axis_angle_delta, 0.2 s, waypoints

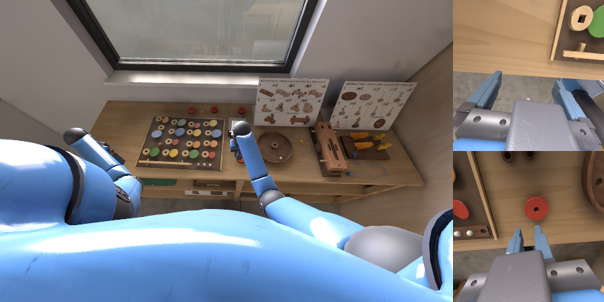R 486 0 898, -3 -1 -100, 22 -98 0, 23. L 341 659 918, 0 0 -100, 0 -100 0, 94. Base. Camera 94 10 1650, 47 7 -88, 15 -99 0

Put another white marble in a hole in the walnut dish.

right position: -1.5 6.2 0.0; rotation: 0.16 0.03 0.99 3.0
left position: 0.0 0.0 0.0
